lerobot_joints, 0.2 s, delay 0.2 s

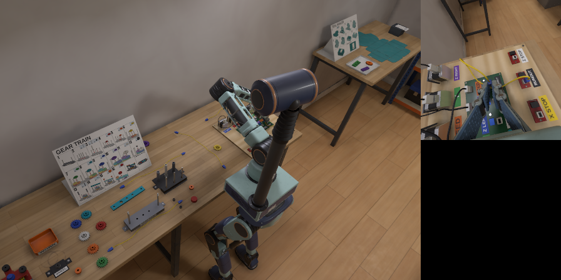R joints -1 70 -60 107 84 24 -14, 379 -472 58, 0 -55 -84, -100 -3 2, 8. Torso joints 394. Base. Camera -479 892 1384, 49 -51 -71, -65 -76 9
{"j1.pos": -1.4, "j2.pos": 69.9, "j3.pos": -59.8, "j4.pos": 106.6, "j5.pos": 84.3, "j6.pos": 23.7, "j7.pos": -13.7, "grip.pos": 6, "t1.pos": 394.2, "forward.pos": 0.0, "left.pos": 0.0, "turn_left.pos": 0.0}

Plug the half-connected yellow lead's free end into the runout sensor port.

{"j1.pos": -0.9, "j2.pos": 68.4, "j3.pos": -59.5, "j4.pos": 107.1, "j5.pos": 85.1, "j6.pos": 23.9, "j7.pos": -15.3, "grip.pos": 0, "t1.pos": 393.9, "forward.pos": 0.0, "left.pos": 0.1, "turn_left.pos": 0.0}
